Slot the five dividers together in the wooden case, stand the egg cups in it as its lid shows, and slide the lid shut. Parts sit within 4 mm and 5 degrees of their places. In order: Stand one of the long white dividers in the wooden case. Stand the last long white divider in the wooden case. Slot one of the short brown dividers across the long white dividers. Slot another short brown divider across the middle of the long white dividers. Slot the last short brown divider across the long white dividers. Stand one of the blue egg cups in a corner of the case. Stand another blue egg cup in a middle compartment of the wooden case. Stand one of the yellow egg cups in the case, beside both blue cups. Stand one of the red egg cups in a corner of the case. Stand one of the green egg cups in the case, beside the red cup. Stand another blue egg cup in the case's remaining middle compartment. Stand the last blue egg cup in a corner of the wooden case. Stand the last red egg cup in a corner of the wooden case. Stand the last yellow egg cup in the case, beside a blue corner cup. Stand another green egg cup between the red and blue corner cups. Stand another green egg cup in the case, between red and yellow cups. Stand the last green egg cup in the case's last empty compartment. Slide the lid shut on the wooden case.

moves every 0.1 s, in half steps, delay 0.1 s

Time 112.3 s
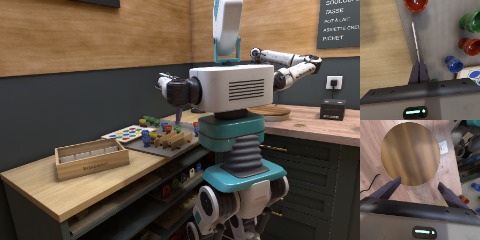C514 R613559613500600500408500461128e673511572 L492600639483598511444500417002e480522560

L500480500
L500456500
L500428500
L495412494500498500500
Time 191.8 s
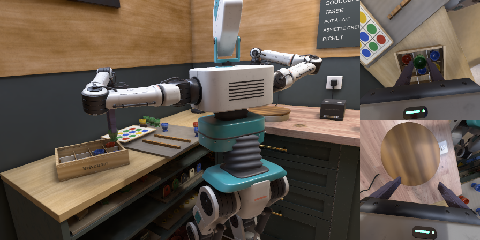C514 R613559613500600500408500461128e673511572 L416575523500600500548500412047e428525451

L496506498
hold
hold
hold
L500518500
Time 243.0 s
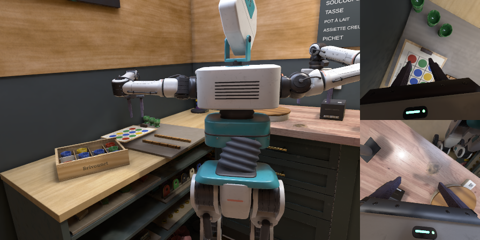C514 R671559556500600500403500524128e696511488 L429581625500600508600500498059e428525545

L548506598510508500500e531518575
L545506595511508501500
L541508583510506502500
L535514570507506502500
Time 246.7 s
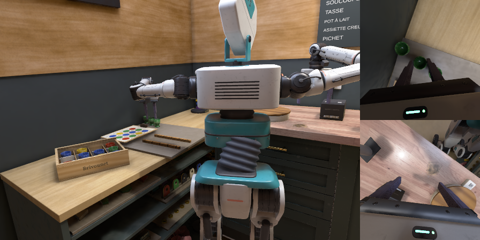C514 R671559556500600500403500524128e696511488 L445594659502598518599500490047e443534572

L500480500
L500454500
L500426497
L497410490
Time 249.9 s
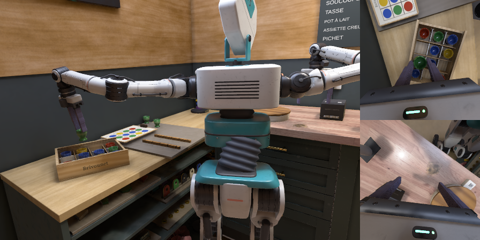C514 R671559556500600500403500524128e696511488 L379571518512598514575500434047e439520480

L461508418498512501500
L468512433498508501500
L476518452
L483522467498502501500
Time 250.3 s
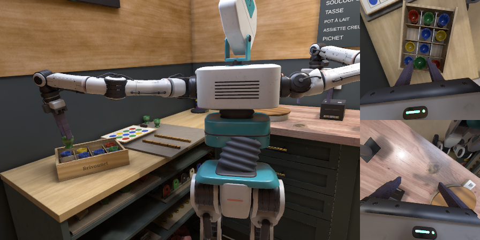C514 R671559556500600500403500524128e696511488 L371573500513598513570500428047e437518483

L490516485
L497508497
hold
hold
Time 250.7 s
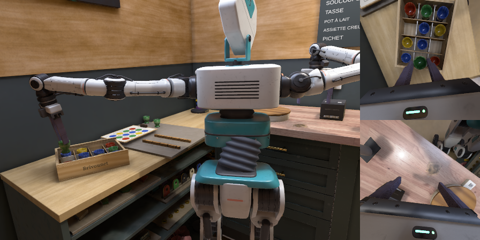C514 R671559556500600500403500524128e696511488 L370576498513598512569500428047e436519485

hold
L500516500
L500536500
L500552500e501534494
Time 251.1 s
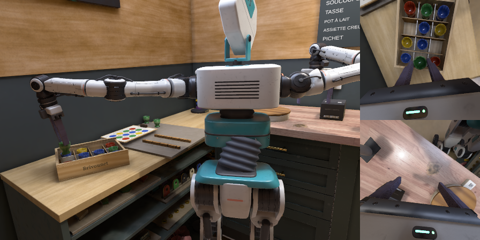C514 R672559556500600500403500524128e696511488 L370579498512598512569500428047e436520485

L500558500e501540494
L500556500
L500548500
L500534500
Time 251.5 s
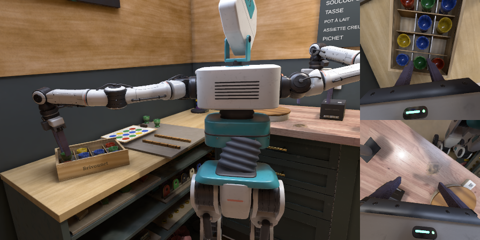C514 R671559556500600500403500524128e696511488 L370591498513598512569500428047e436528484

L501522502500500500510
L500510500500500500506
hold
hold
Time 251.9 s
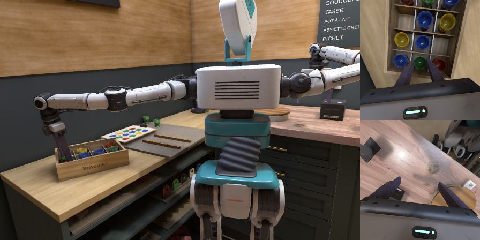C514 R672559556500600500403500524128e696511488 L370596498513598512569500428055e436530484

hold
hold
hold
hold
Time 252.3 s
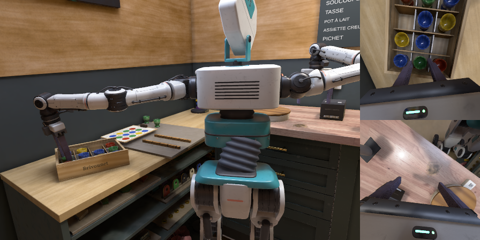C514 R671559556500600500403500524128e696511488 L370596498513598512569500428053e436530484

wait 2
L500480500
L502460506500500500507
L511448529
L521446553498504501500
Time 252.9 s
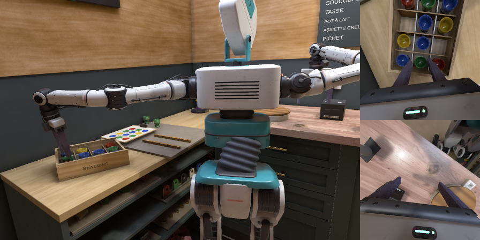C514 R671559556500600500403500524128e696511488 L370590499512598512569500428053e436528483

L525462570498514504500
L530480579496524508500
L532492588496528508500e502506496
L533494593496526508500
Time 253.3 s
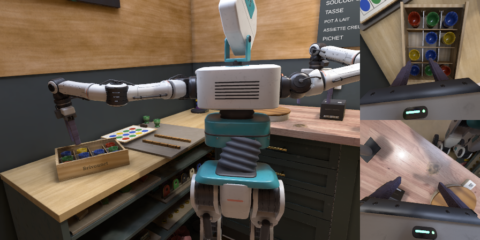C514 R671559556500600500403500524128e696511488 L376582515509599508559501419060e438524480

L532496598498524507500
L534498597498522507500
L534496597498522507500e483502527
L534496597498522507500e481502534
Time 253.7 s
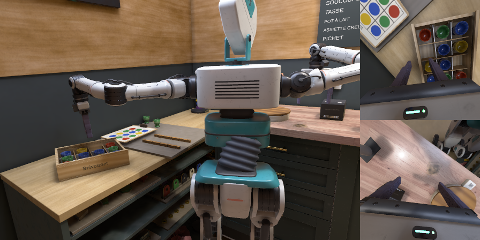C514 R671559556500600500403500524128e696511488 L384582537504600504543502410060e437524483

L534496597498522507500e478496542
L534496597497522505500e477498548
L534498597498522507500
L534500597498520507500
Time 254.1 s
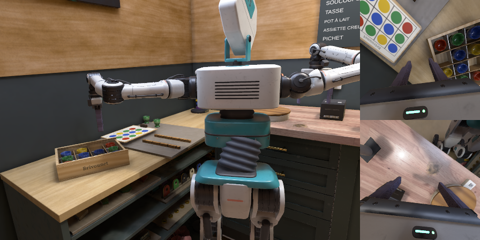C514 R672558556500600500403500524128e696511488 L391580558499600501527502404060e432524492

L534498597498520507500
L534498597498522507500e481500571
L534500597498522507500e483508577
L532500598499522508500
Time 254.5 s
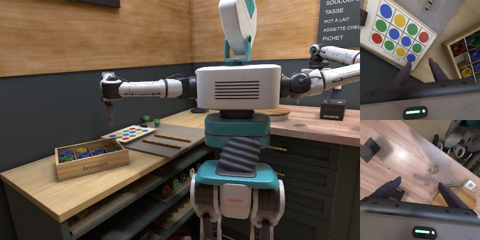C514 R671559556500600500403500524128e696511488 L399581580493600499511500401060e427522507

L532500598502522509500
L532500598504522507500
L533500600504522507500
L533502600502522509500
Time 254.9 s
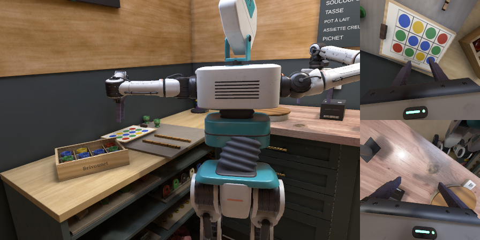C514 R671559556500600500403500524128e696511488 L407580602487599502494501400060e425523525

L532502598503522510500
L533502600505522509500
L533502600504522507500
L533504600504522507500
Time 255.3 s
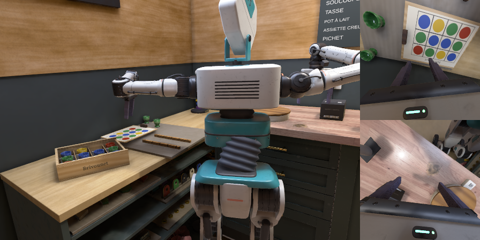C514 R671559556500600500403500524128e696511488 L414581624481598506477502403060e428525543

L533504600503522510500
L533502600503522510500
L535502601505522509500
L533502600505522509500e548498574
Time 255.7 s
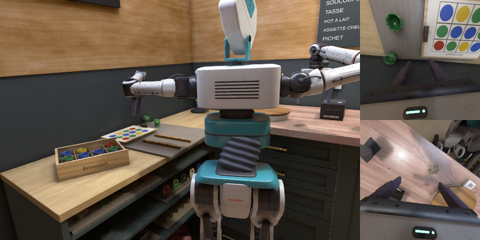C514 R671559556500600500403500524128e696511488 L422582647477597511460501408060e436528563

L530504592503526510500
L526504582505528512500
L522508570505520509500
L519512560503510503500
